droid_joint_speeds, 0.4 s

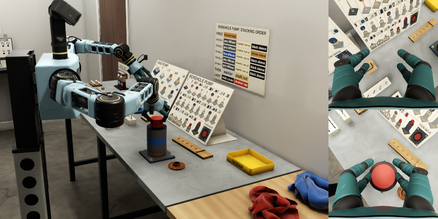R joints 80 63 -81 125 -91 53 -94, 448 -85 189, 27 58 -77, 91 -42 0, 40, tips 19 -28 131, 19 28 131, -19 33 132, -19 -32 132. L joints 29 102 -25 127 -89 48 -75, 480 323 241, 61 -22 -76, -35 -94 0, 59, tips 19 38 131, 19 -37 131, -19 -41 131, -19 42 131. Torso joints 700. Base. Camera 150 -1603 708, 20 93 -30, 98 -21 0

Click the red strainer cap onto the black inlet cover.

[-0.04, 0.00, -0.02, -0.02, -0.04, -0.04, -0.02, 0.64, 0.000, 0.000, 0.000, 0.000, 0.000, 0.000, 0.000, -0.005, -0.003, 0.000, 0.005, -0.003, -0.01, -0.02, 0.02, -0.01, -0.01, 0.02, 0.00, 0.47, 0.000, 0.000, 0.000, 0.000, 0.000, 0.000, 0.000, 0.000, 0.000, 0.000, 0.000, 0.000, 0.000, 0.000, 0.000, 0.000]
